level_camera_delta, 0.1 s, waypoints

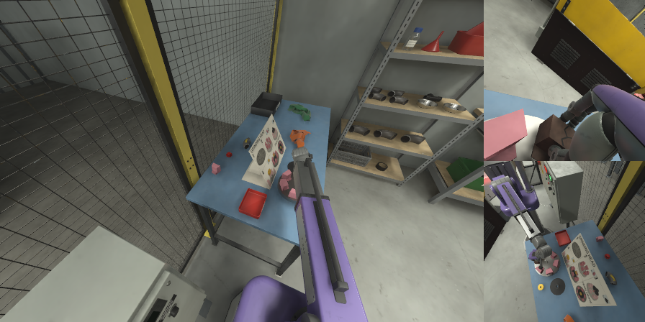R 368 749 498, 0 100 0, 60 -1 -80, 24, tips 15 27 122, 24 66 123, 6 66 122, -8 31 75, -18 31 68. Base. Camera 837, 0 72 70, 100 0 0

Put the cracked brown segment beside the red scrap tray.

R500500500500499500486t504532486i497480495m499486494r500499496l501499495 B500501500
